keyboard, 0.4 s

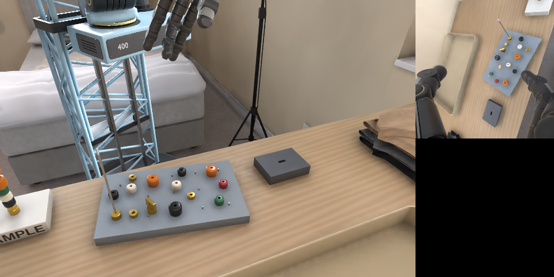R -46 133 537, -18 70 -69, -51 53 68, 132, tips 0 -79 176, 30 124 157, 0 76 178, -30 124 157. Camera 466, -1 56 83, 100 2 0

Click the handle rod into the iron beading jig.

> a12 f11 s4 k1 e16 l13 x26 thumb 0 7 1 middle 0 -14 0
